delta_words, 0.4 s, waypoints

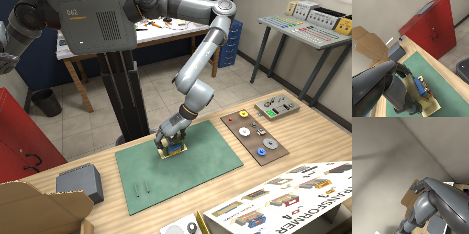R -438 223 373, 86 13 -50, -52 19 -83, 96, tips 17 -13 122, 29 106 123, 6 107 125, -18 107 121. L -32 564 434, 2 100 -2, 92 -1 39, 75, tips 16 -2 123, 28 -93 125, 6 -93 124, -14 -42 56. Base. Camera 637, -2 71 70, 100 3 0

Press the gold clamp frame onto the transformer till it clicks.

R right 1 down 1 near 2 tipaway 0 L right 1 down 17 away 1 tipaway 0 close 15t503459494i498521500m500519498r500500500 B500500500
